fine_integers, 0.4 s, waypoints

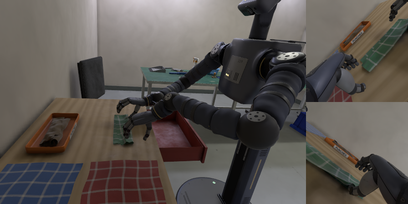R 613 -164 837, 63 12 -77, 75 15 64, 58, tips 15 10 124, 21 83 126, 4 82 125, -12 83 121, -27 85 109. L 566 96 861, 14 -3 -99, -96 25 -14, 57, tips 15 -11 124, 22 -83 125, 4 -83 125, -13 -83 122, -28 -85 109. Base. Camera 650 769 1279, -19 -91 -36, -98 17 9
61289,-16394,83748,16467,20132,7292,5763,1547,995,12373,2129,8278,12559,394,8237,12549,-1244,8339,12132,-2740,8549,10933,56589,9550,86086,-18627,24113,-1723,5686,1529,-1086,12424,2150,-8270,12546,394,-8275,12547,-1272,-8327,12167,-2778,-8499,10932,0,0,0

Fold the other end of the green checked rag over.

59544,-16836,84883,16291,20895,7158,6567,1445,180,12342,2128,8350,12569,389,8244,12544,-1240,8347,12127,-2743,8553,10930,56626,9391,86225,-18254,24502,-1647,5696,1549,-1090,12423,2147,-8291,12546,398,-8293,12549,-1266,-8296,12164,-2767,-8500,10932,11,0,1
